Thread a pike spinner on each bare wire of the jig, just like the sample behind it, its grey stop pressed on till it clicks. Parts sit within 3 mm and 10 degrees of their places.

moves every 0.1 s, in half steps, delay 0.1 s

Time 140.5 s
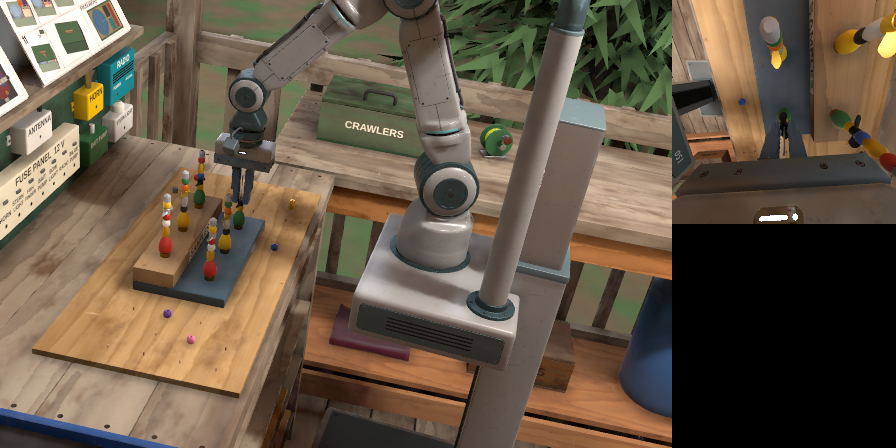C528 R477689611500600500402500517011e541571603

R500500500500500500518
hold
hold
hold
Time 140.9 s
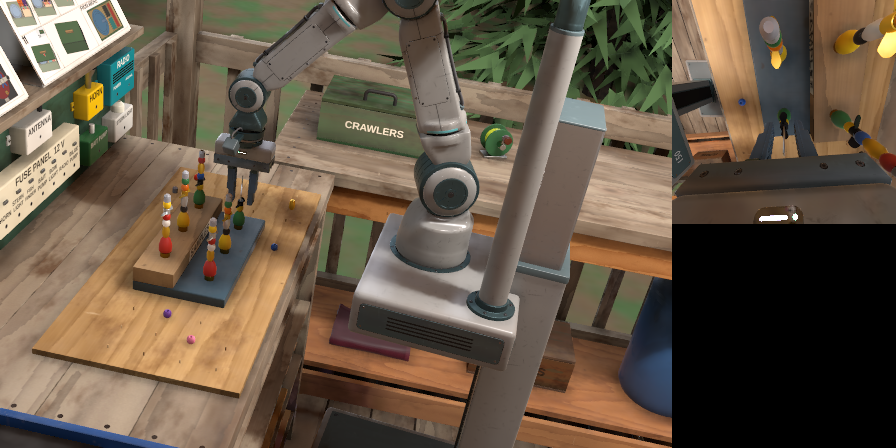C528 R477689611500600500402500517029e541571603

R500492500
R500478500
R500456500500496500500
R500428500500488500500
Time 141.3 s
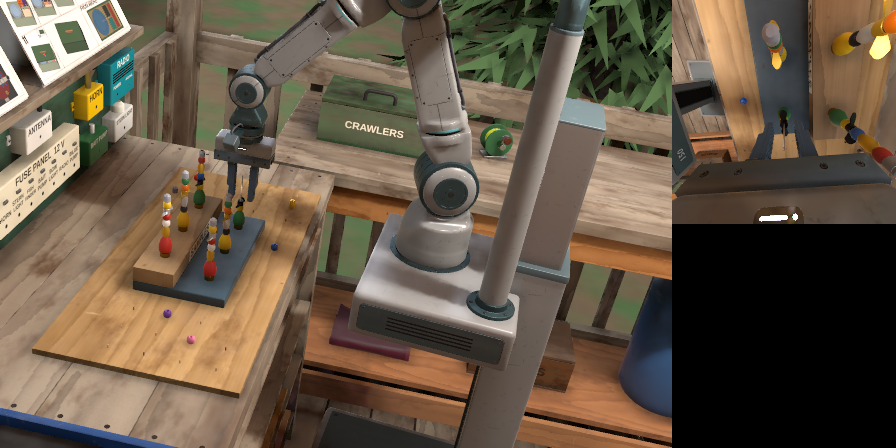C528 R477686611500600500401500517029e543570603

R506412498500482500500
R511406495500478500500
R527440487500474500500
R545504478500472500500
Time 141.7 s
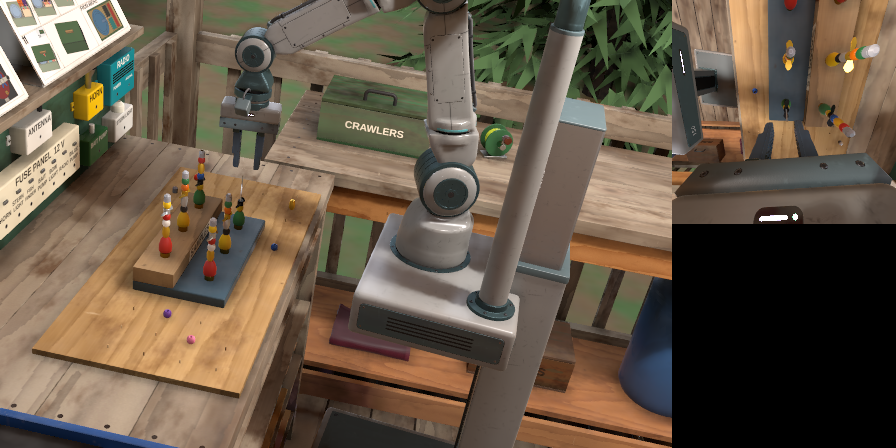C528 R479667610499600500400499503029e555567603

R554558473499472498500
R550580475499474498500
R544588479500474500500
R540590481500474500500
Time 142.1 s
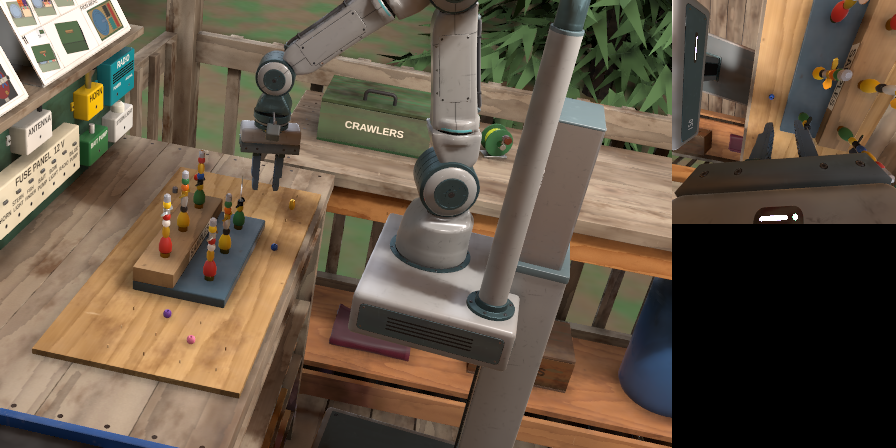C528 R490680605500600500402500482029e559566602

R532588484500476500500
R522582490500482500500
R513568494500490500500
R505546497500496500500
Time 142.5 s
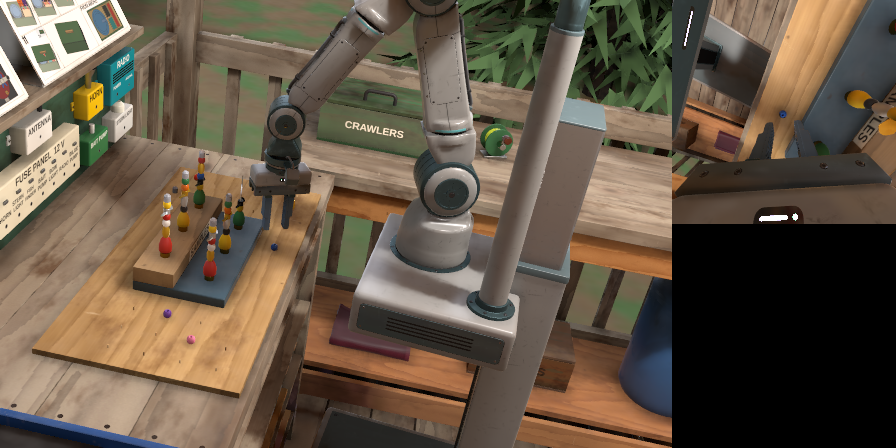C528 R496698602500600500406500467029e550568601

R502524499
hold
hold
R500500500
hold
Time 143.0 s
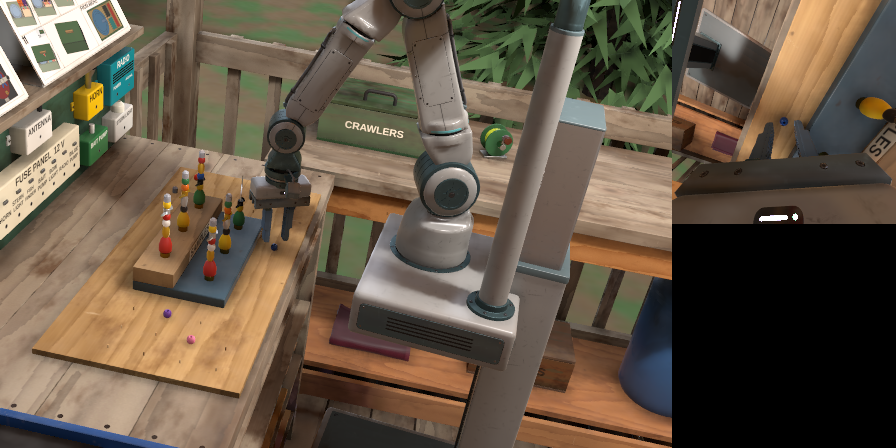C528 R496703601500600500406500466029e544570601

R500506500
R500518500
R500524500
R500520500
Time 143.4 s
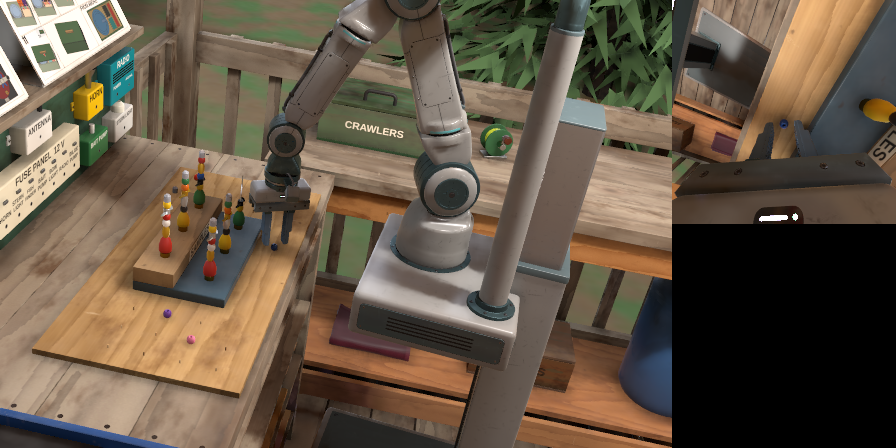C528 R496706601500600500406500466029e542571601

R500514500
hold
R500504500
R500502500500500500471
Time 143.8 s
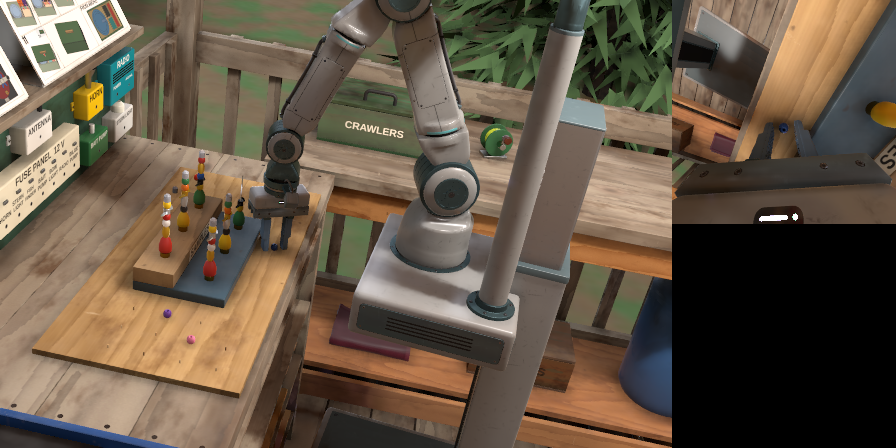C528 R496708601500600500406500466029e538572601

hold
hold
hold
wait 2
R501486502500496500500
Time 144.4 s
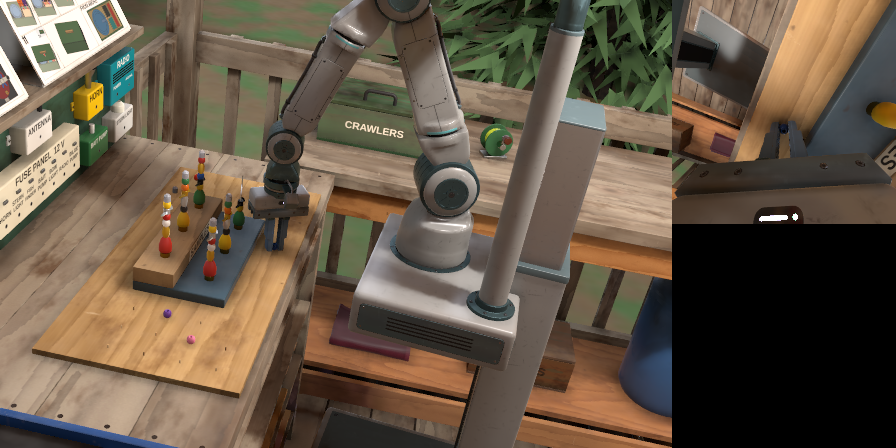C528 R496709601500600500406500466012e538572601

R498468501500490500500
R493442504500482500500
R485422507500474500500
R476412511500470500500
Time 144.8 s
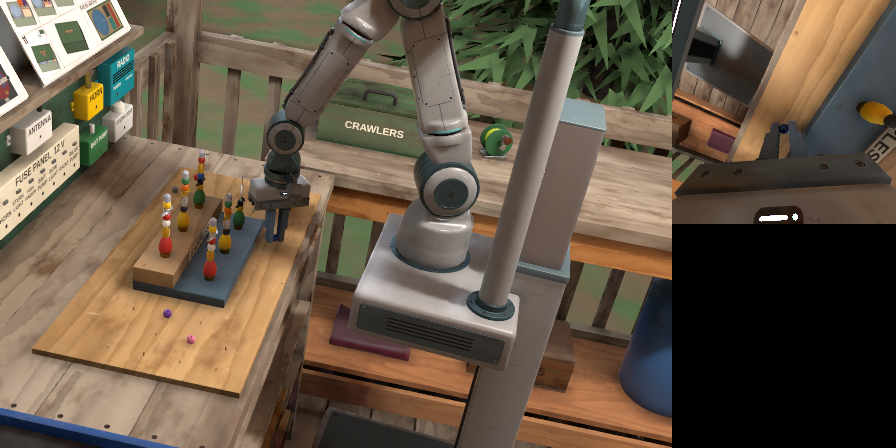C528 R495702602500600500409500459012e545570601

R468412516500468500500
R458416520500468500500
R451422524500470500500
R447434525499472498500
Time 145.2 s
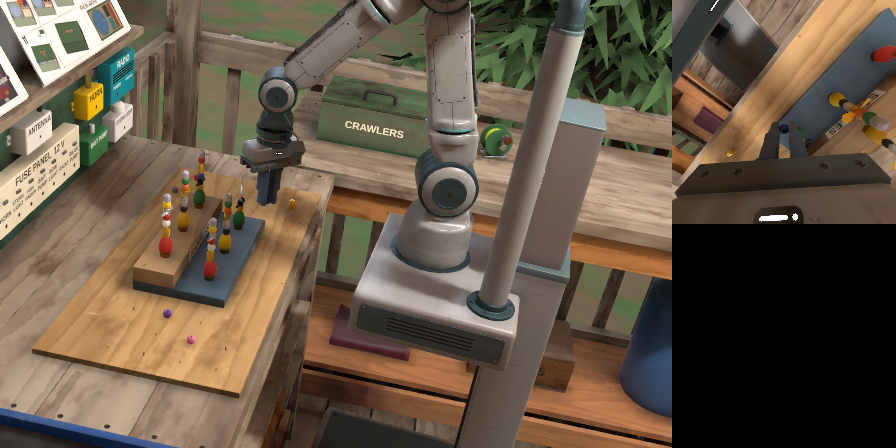C528 R489682605499600500421500438012e556567603

R447448525500474500500
R460474519500482500500
R477496512500490500500
R488504508500494500500
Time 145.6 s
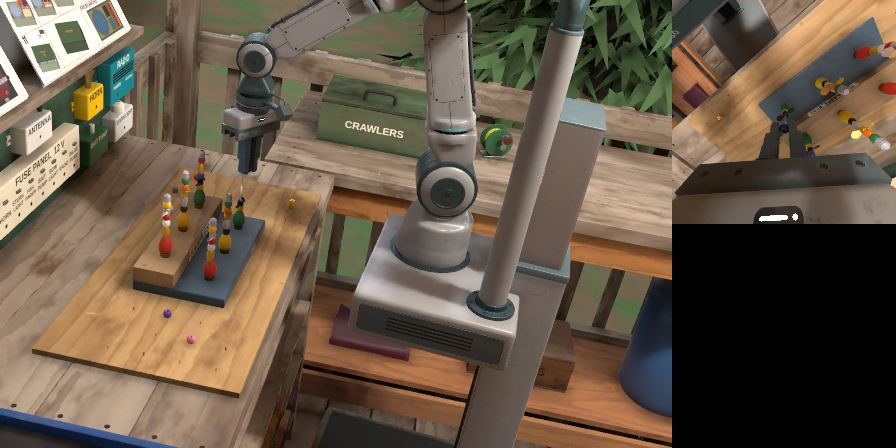C528 R479671610500600500434500425012e554567604

R497504502
hold
hold
R500504500
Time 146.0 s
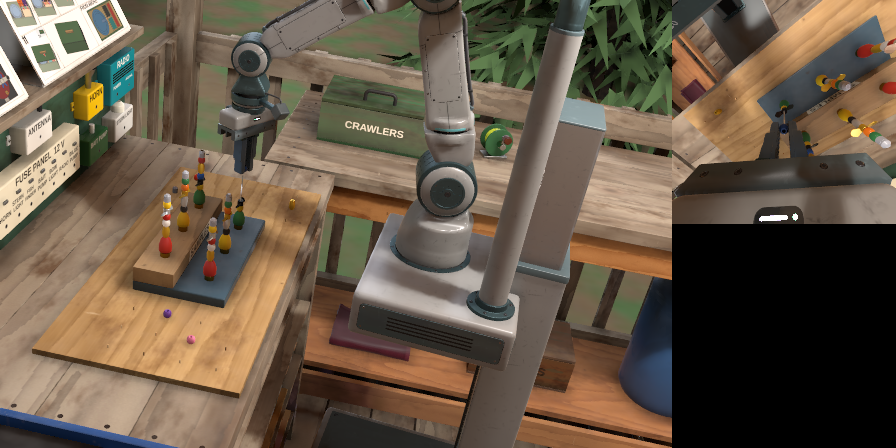C528 R477672611500600500436500423012e552568604

R500510500
R500512500
R500512500
R500520500
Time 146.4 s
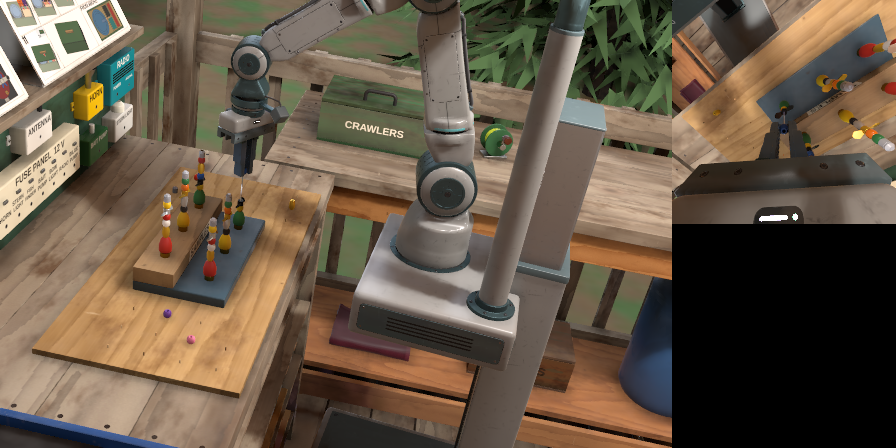C528 R477673611500600500436500423012e551568604

R500530500
R500544500
R500554500
R500548500
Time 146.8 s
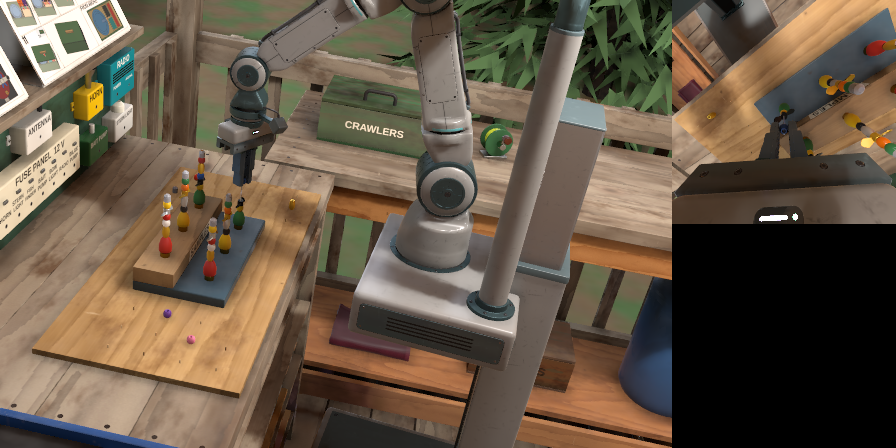C528 R477680611500600500436500423012e547569605

R500532500501500502500
R500514500
hold
R500500500
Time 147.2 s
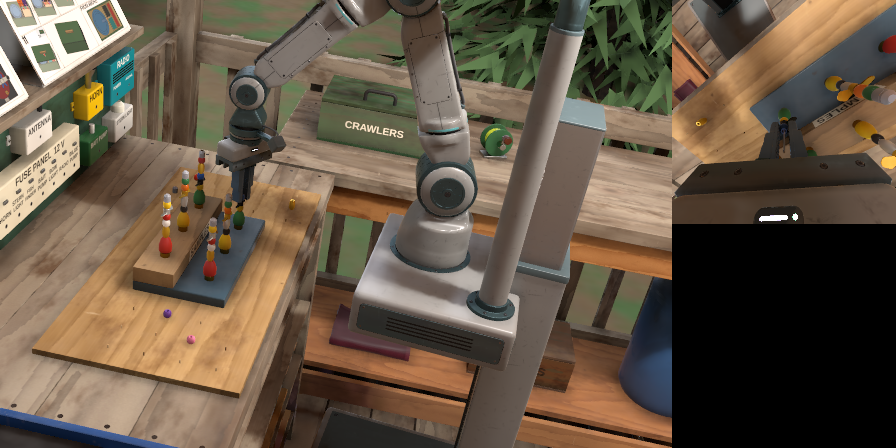C528 R477688611500600500436500423012e543571605

hold
R500500500500500500518
hold
hold
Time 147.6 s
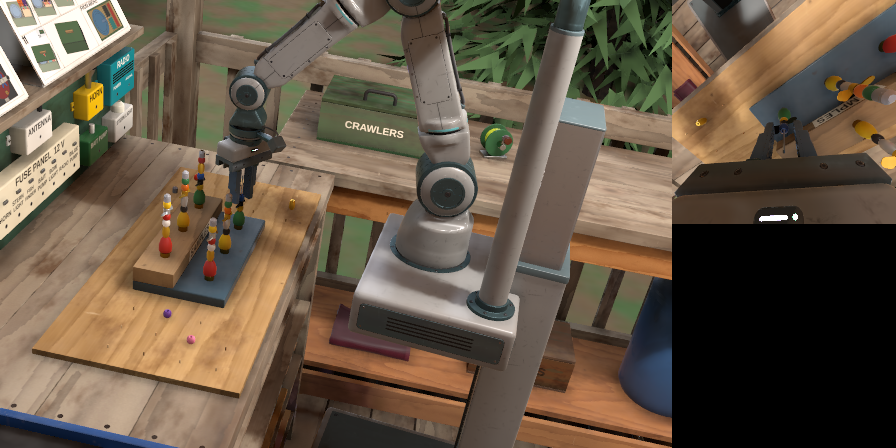C528 R477688611500600500436500423030e543571605

hold
R500496500
R500484500
R500468500
R501444502500496500500
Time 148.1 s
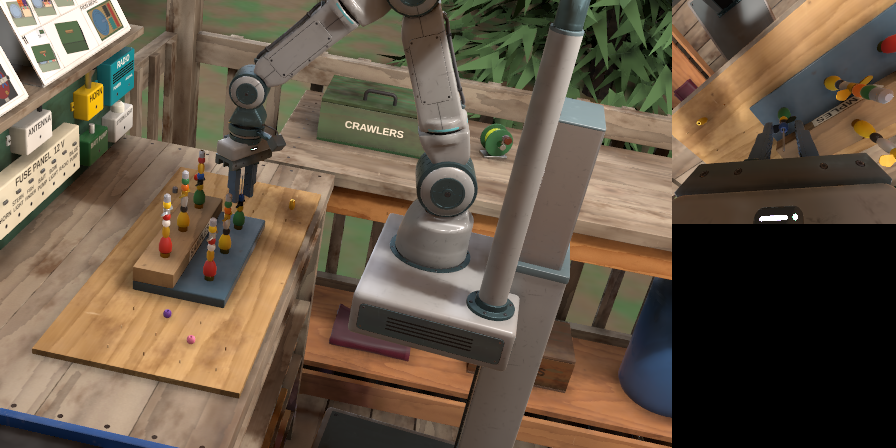C528 R477686611500600500436500423030e544570605

R502422503500490500500
R509412511500482500500
R517422522499478498500
R530472543499478498500
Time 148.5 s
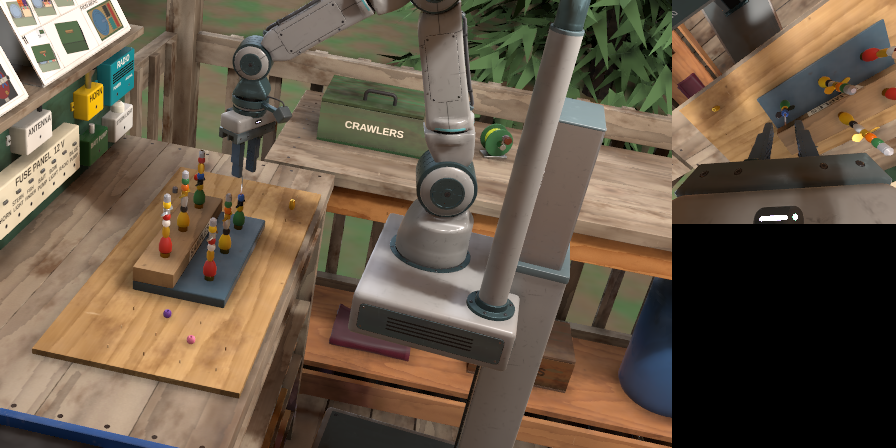C528 R478671612499600500442500419030e553567604

R543526560500478500500
R548554567500476500500
R547562565500476500500
R545566562502476499500
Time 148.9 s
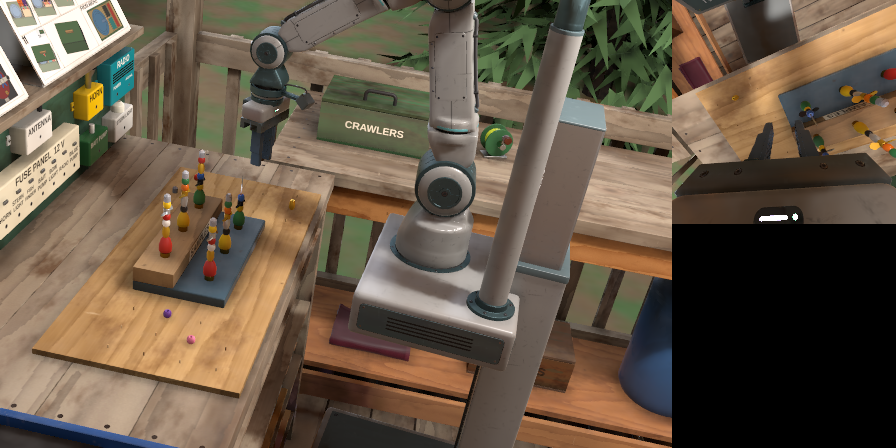C528 R486672623500600500457499410030e558566606

R545566562502478499500
R545566559500478500500
R542566558500478500500
R540562555500482500500
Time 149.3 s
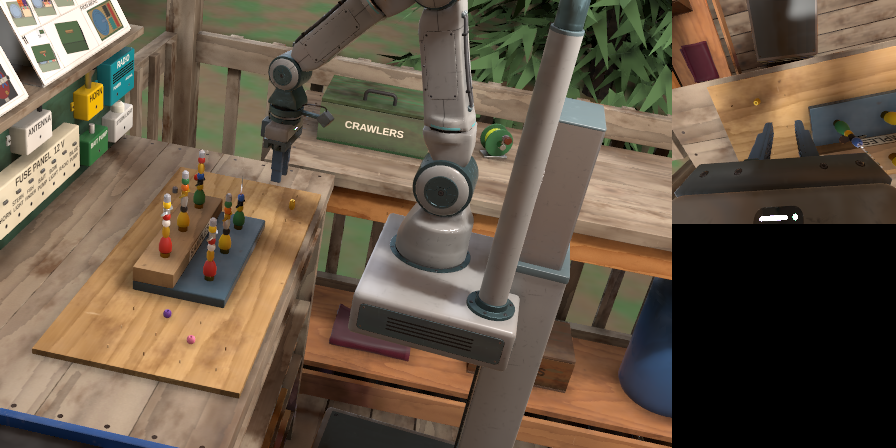C528 R496687637500600500474500404030e554568610

R535556547501490502500
R522542531503496501500
R509528513502498499500
R502516503
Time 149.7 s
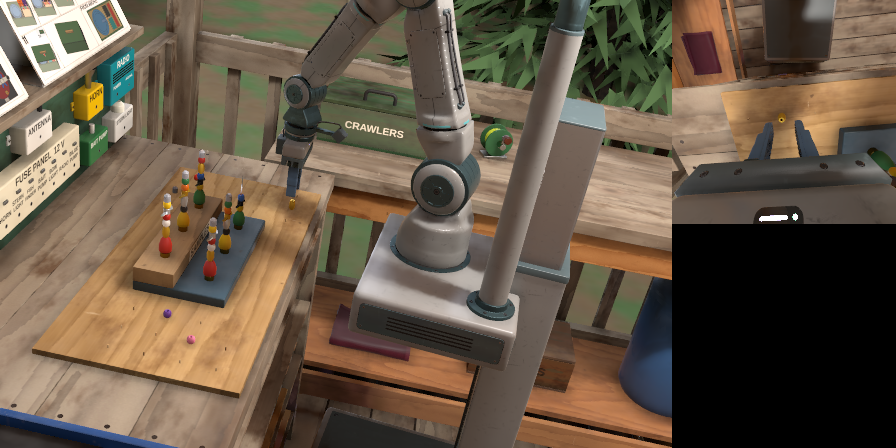C528 R503699647500600500482500402030e547570616

hold
hold
hold
R499514498
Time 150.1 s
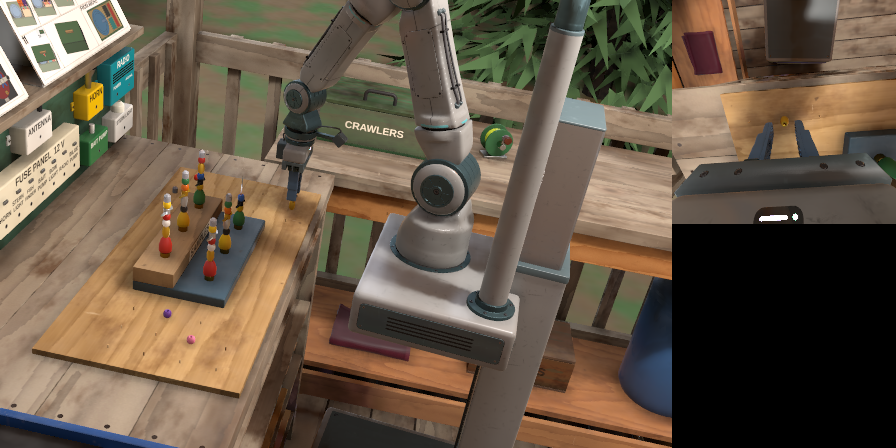C528 R504701647500600500483500401030e545571617

R499530498
R500532500
R501522502
R502512499
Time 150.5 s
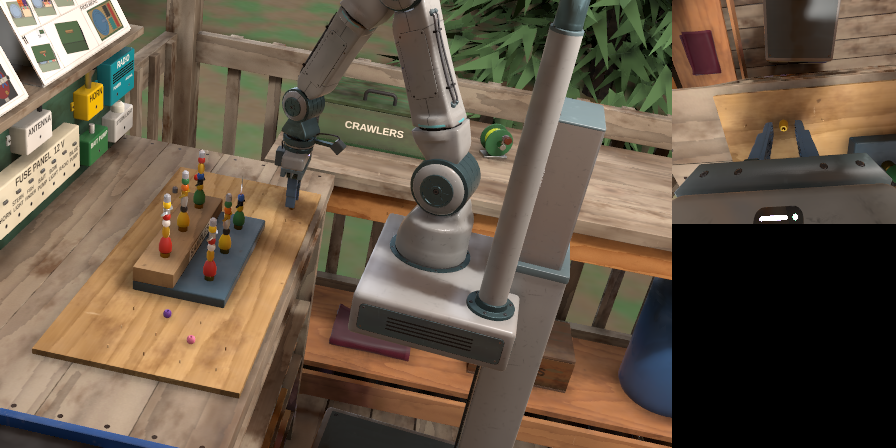C528 R503706647500600500483500401030e541573620

R500508500
hold
R500500500
R500498500500500500470
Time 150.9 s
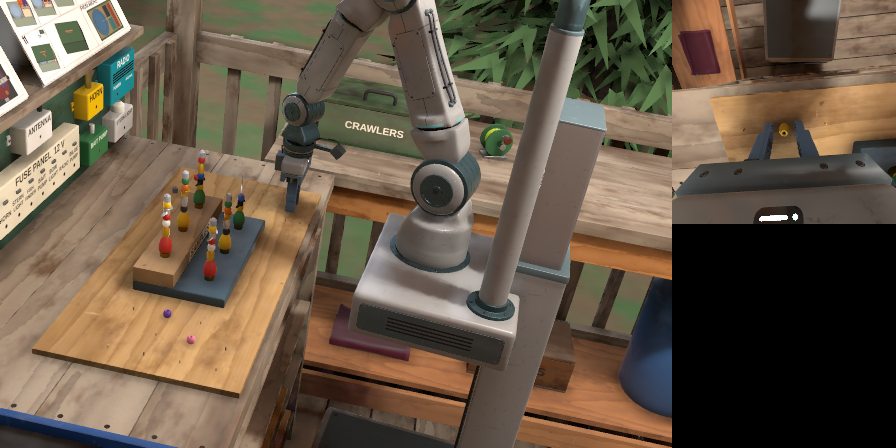C528 R504708647500600500483500401030e540574621

hold
R500500500
hold
hold
hold
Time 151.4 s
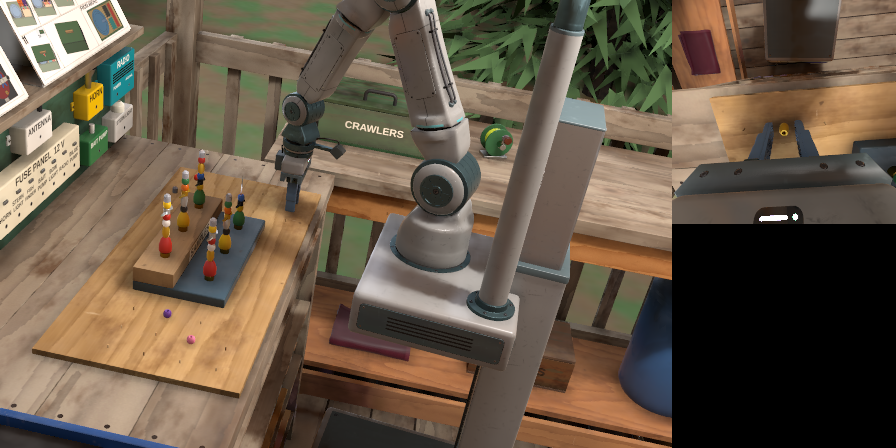C528 R504708647500600500483500401028e540573620

hold
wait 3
R498486497
R494470490
R481448474
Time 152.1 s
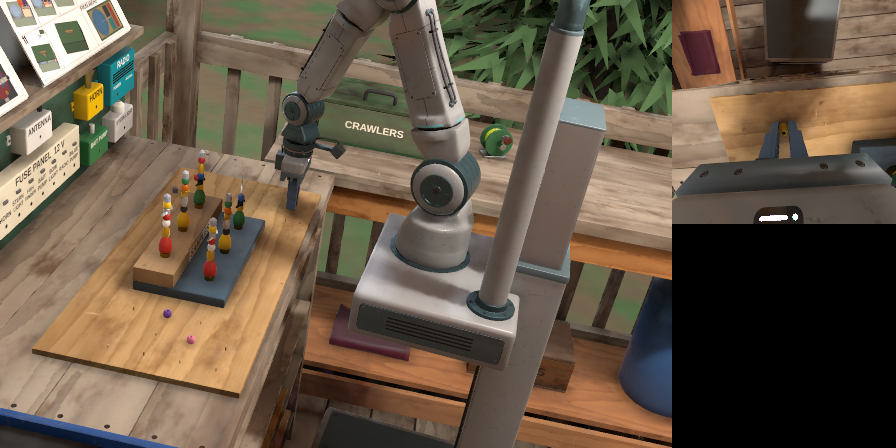C528 R503707647500600500483500401012e541573620

R470432460
R462428448
R458430442
R454432437
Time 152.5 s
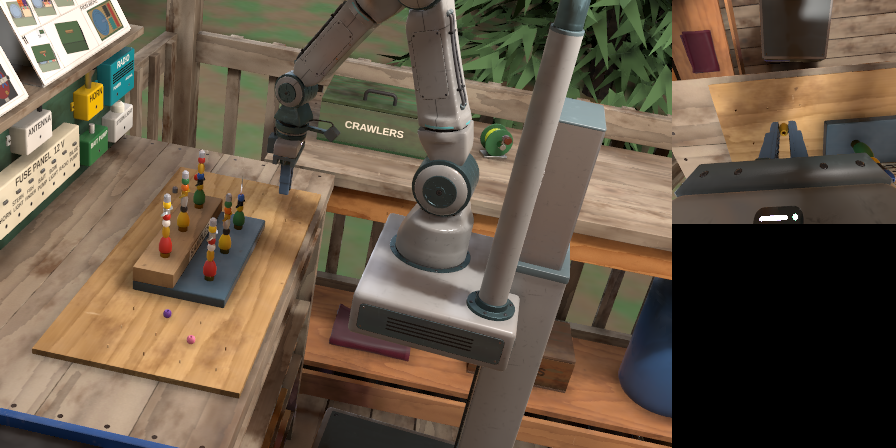C528 R498693639500600500483501401012e549569612

R453434435
R453438435
R451444434
R451450434
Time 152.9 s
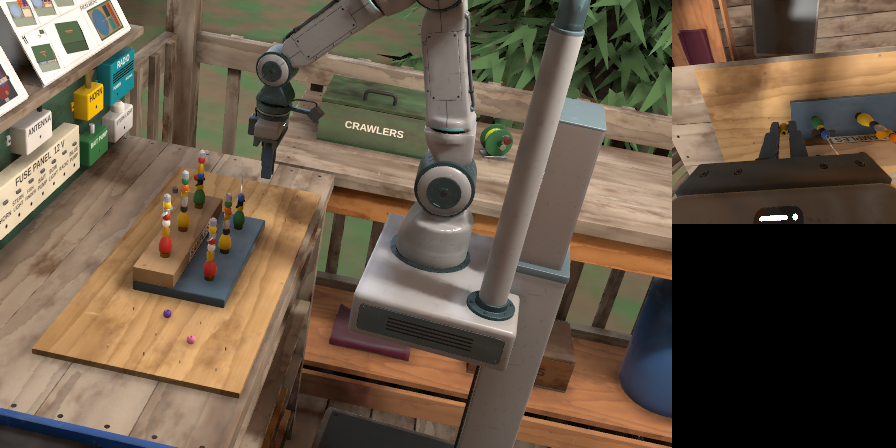C528 R487679625500600501483501401012e555567607

R457460440
R469480456
R481498474
R491502489
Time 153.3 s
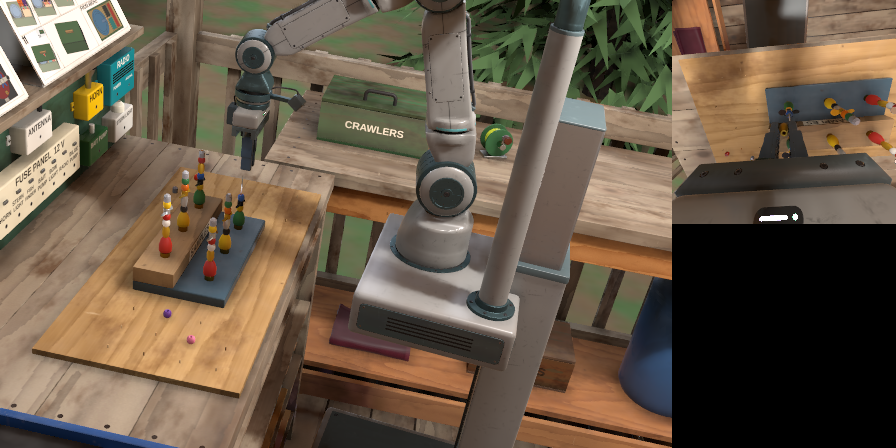C528 R478670612500600500483501401012e554567604

hold
hold
hold
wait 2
R500506500
